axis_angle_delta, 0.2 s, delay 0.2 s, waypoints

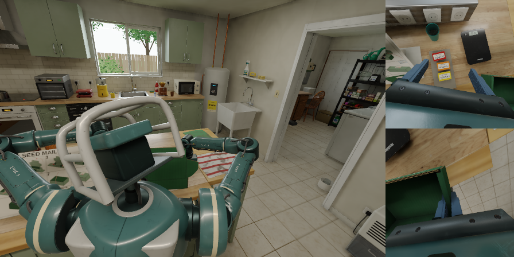R 440 -140 156, -1 -2 -100, 12 -99 2, 9. L 471 252 263, 50 0 -87, 1 -100 1, 98. Base. Camera -278 -128 770, 91 -4 -42, -2 -100 6

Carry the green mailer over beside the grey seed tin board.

right position: 3.3 5.9 -4.8; rotation: 0.06 0.00 1.00 11.6; gripper: 0.0
left position: 0.1 0.0 0.0
base: 0.0 0.0 0.0
